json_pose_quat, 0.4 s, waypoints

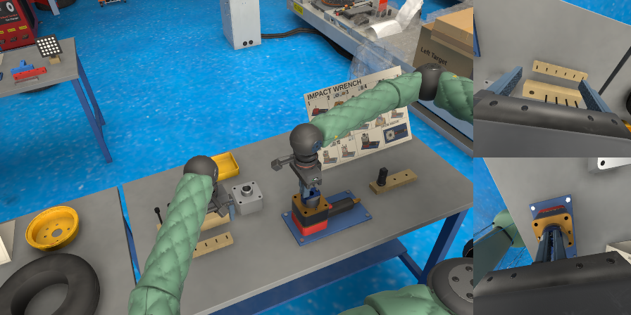R 604 156 169, -1 0 -100, 98 -18 -1, 6. L 662 448 172, 0 0 -100, 16 99 0, 110. Camera 3 675 1035, 66 -33 -67, -52 -85 -9
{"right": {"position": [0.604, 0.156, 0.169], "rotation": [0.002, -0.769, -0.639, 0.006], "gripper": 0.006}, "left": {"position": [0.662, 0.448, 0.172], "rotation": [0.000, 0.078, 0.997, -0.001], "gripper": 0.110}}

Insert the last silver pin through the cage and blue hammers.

{"right": {"position": [0.604, 0.156, 0.175], "rotation": [0.003, -0.769, -0.639, 0.006], "gripper": 0.000}}
